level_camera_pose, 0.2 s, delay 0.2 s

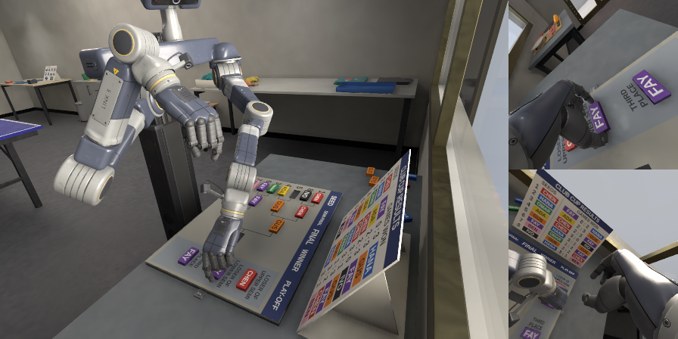R -117 211 521, 0 100 0, 87 0 -49, 17, tips 15 24 124, 15 69 125, 7 43 74, -10 40 66, -22 39 60. L -127 531 527, 0 100 0, 49 1 87, 43, tips 15 -7 124, 15 -86 126, 6 -44 69, -10 -41 62, -22 -40 56. Base. Camera 546, -3 44 90, 100 7 0
R471553380500600500587500451017t500500500i500500500m500500500r500500500l500500500 L468633382500600500549501587043t500500500i500500500m500500500r500500500l500500500 B500500500

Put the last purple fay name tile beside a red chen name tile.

Rt500501500i501499500 L471627385498600501544500590027t500488500i500510500m500500505r500501504l500501504
